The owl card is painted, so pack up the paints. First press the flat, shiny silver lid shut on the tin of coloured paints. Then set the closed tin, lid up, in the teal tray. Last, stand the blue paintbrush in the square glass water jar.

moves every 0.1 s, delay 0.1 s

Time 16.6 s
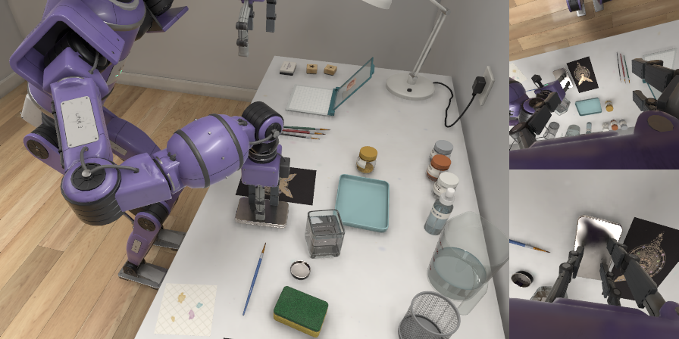C543 R505678411500600500517500599041e432623369 L500599465500600500527500596128e508551548

R500500500
R500494500
R500492501
R500494501
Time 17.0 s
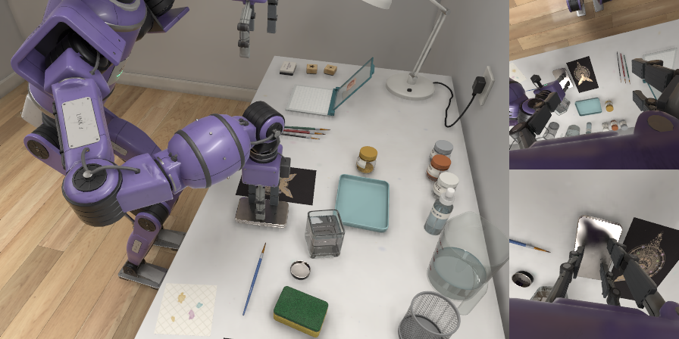C543 R505677411500600500517500599039e432622369 L501599465500600500527500596128e508552548

hold
hold
R500500499500500500540
R500500500500500500540
R500500500500500500540
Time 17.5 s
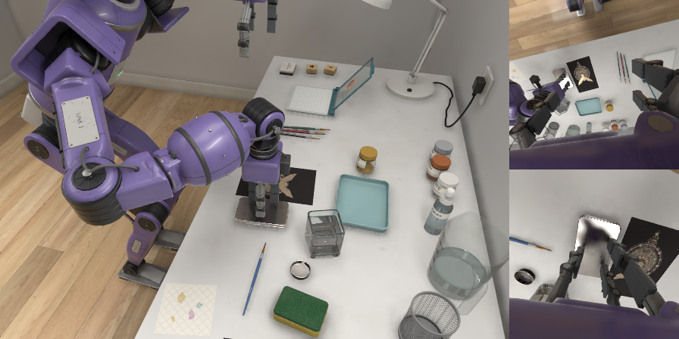C543 R505676411500600500517500599039e432621369 L501599465500600500527500596128e508551548

R500500500500500500540
R500500500500500500535
R500500500
hold
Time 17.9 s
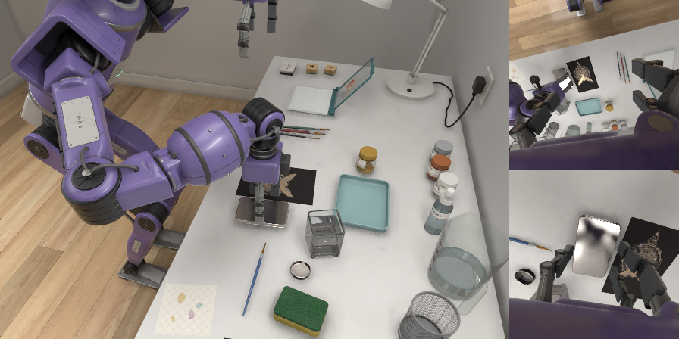C543 R505676411500600500517500599079e432621369 L501599465500600500527500596128e508551548

hold
hold
hold
hold
hold
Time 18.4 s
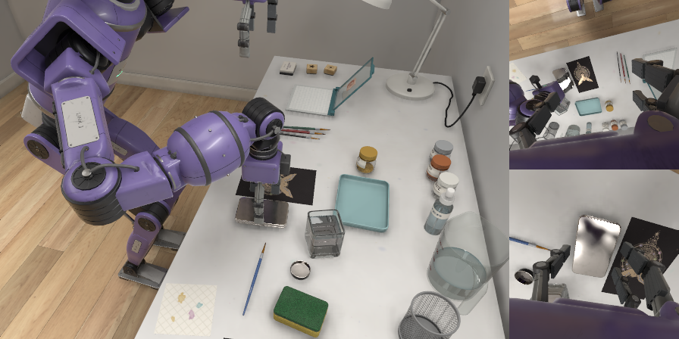C543 R505676411500600500517500599090e432621369 L501599465500600500527500596128e508551548

R500501500
R500506500
R500512499
R500514499
R500512500
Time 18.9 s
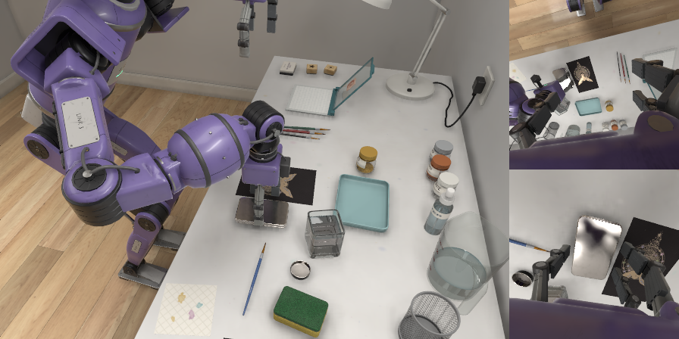C543 R505678411500600500517500599090e432623369 L501599465500600500527500596128e508551548

hold
hold
R500500500
hold
